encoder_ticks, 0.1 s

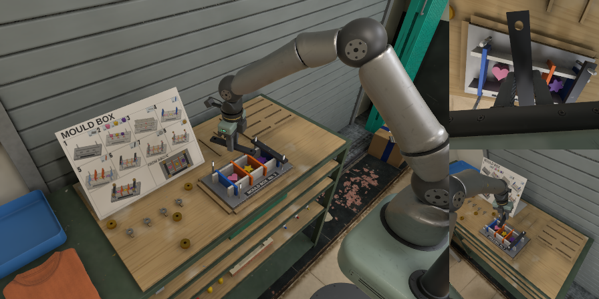R joints -17 37 3 91 -7 52 2, 582 171 151, 3 -6 -100, 37 -93 7, 23. Torso joints 534. Camera -15 710 807, 59 -49 -64, -65 -76 0
1854,2471,2081,3079,1965,2643,2073,23,534

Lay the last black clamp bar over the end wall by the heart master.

1769,2463,2046,3108,1988,2638,2268,0,534
